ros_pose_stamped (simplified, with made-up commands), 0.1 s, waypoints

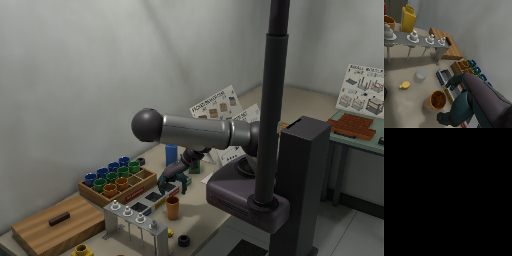R 395 46 122, 0 0 -100, 79 62 0, 63, tips 15 8 124, 24 86 126, 6 86 125, -10 40 66, -21 39 60. Base. Camera -519 1003 1026, 59 -69 -43, -76 -65 0
pose: {position: {x: 0.3949, y: 0.0459, z: 0.1220}, orientation: {x: -0.438, y: -0.899, z: 0.002, w: 0.001}}
gripper: {position: 0.0630}
thumb: {thumb_x: 0.0150, thumb_y: 0.0079, thumb_z: 0.1245}
index: {index_x: 0.0236, index_y: 0.0857, index_z: 0.1256}
middle: {middle_x: 0.0062, middle_y: 0.0862, middle_z: 0.1253}
ring: {ring_x: -0.0099, ring_y: 0.0404, ring_z: 0.0657}
little: {little_x: -0.0214, little_y: 0.0388, little_z: 0.0596}
base: {forward: 0.0000, left: 0.0000, turn_left: 0.000}

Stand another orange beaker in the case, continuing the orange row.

pose: {position: {x: 0.3925, y: 0.0527, z: 0.0965}, orientation: {x: -0.439, y: -0.899, z: 0.002, w: 0.001}}
gripper: {position: 0.0640}
thumb: {thumb_x: 0.0151, thumb_y: 0.0073, thumb_z: 0.1245}
index: {index_x: 0.0235, index_y: 0.0860, index_z: 0.1256}
middle: {middle_x: 0.0061, middle_y: 0.0868, middle_z: 0.1253}
ring: {ring_x: -0.0100, ring_y: 0.0406, ring_z: 0.0652}
little: {little_x: -0.0207, little_y: 0.0390, little_z: 0.0584}
base: {forward: 0.0004, left: 0.0002, turn_left: 0.000}
